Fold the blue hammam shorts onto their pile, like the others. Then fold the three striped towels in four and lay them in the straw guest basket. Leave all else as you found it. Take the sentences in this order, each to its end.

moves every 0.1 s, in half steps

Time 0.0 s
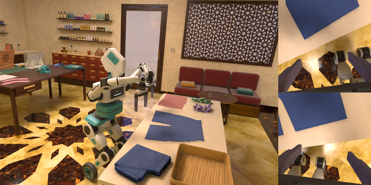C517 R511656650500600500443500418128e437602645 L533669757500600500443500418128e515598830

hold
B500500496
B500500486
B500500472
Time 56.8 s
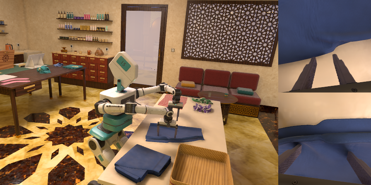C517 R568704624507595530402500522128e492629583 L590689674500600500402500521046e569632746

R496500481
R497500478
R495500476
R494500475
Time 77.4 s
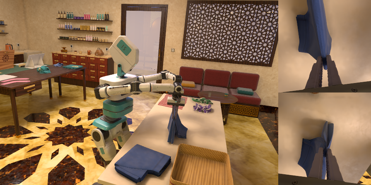C517 R577657613503598517401500516010e500594599 L586657668500600500401500516012e570599741

hold
hold
hold
hold
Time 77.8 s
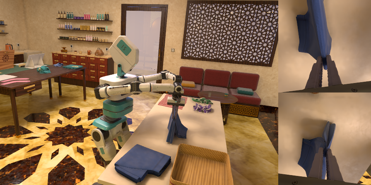C517 R577657613503598517401500516010e500594599 L586657668500600500401500516012e570599741

hold
hold
hold
hold
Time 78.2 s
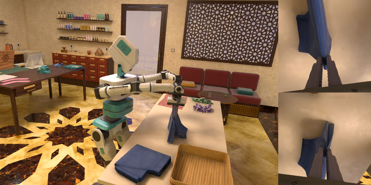C517 R577657613503598517401500516010e500594599 L586657668500600500401500516012e570599741

hold
hold
hold
hold
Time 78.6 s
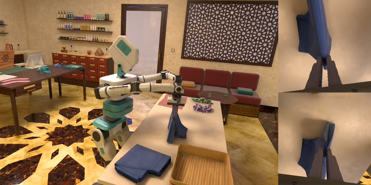C517 R577657613503598517401500516010e500594599 L586657668500600500401500516012e570599741

hold
hold
hold
R499490496 L498492497
R499480491499500498500 L499480491500500497500
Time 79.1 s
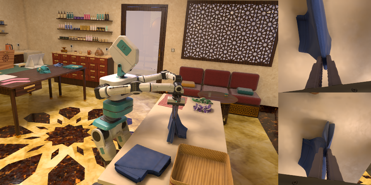C517 R577655613503598517401500516010e500594599 L586656667500600500401500516012e570598741

R497464482499500496500 L498464484499500496500
R496452473498500494500 L497450475500500493500
R496442466499500491500 L497440468499500491500
R497438461499500491500 L496438463498500490500
